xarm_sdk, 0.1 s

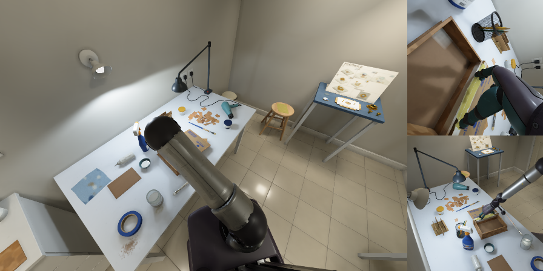R 604 158 79, 4 -40 -91, 86 48 -17, 96, tips 15 -13 123, 24 105 124, 5 105 125, -10 40 66, -22 39 59. Base. Camera 17 139 849, 64 -14 -76, -21 -98 0
arm.set_servo_cartesian([603.7, 158.0, 79.4, -169.2, 21.5, 123.1])
arm.set_gripper_position(850)
arm.move_thumb(14.8, -12.6, 122.9)
arm.move_index(23.7, 105.2, 124.5)
arm.move_middle(4.8, 104.8, 124.8)
arm.move_ring(-9.6, 39.9, 65.8)
arm.move_little(-21.5, 39.0, 59.5)
base.move(0.0, 0.0, 0.0)

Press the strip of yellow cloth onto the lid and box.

arm.set_servo_cartesian([602.0, 156.4, 88.3, -167.9, 21.1, 123.4])
arm.move_thumb(14.8, -12.6, 123.1)
arm.move_index(23.8, 105.8, 124.5)
arm.move_middle(6.4, 106.2, 125.8)
arm.move_ring(-9.6, 40.1, 65.8)
arm.move_little(-21.4, 39.0, 59.6)
